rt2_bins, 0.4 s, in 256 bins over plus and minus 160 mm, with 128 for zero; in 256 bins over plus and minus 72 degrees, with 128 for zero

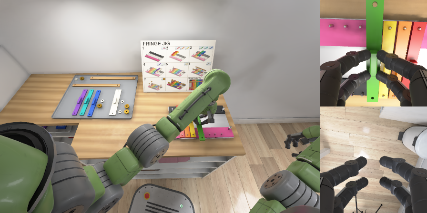R 423 -485 94, 0 0 -100, 91 42 0, 18, tips 18 -17 147, 18 17 146, -18 17 146, -18 -17 146. L 484 -89 80, 0 0 -100, -26 96 0, 7, tips 18 11 146, 18 -12 147, -18 -12 146, -18 11 146. Base. Camera 105 15 657, 58 14 -81, 24 -97 0

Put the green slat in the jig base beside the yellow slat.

0 128 128 128 128 128 128 218 128 128 128 128 128 128 128 128 128 128 128 128 145 133 123 128 128 127 255 128 128 128 128 128 128 128 128 128 128 128 128 128 128 128
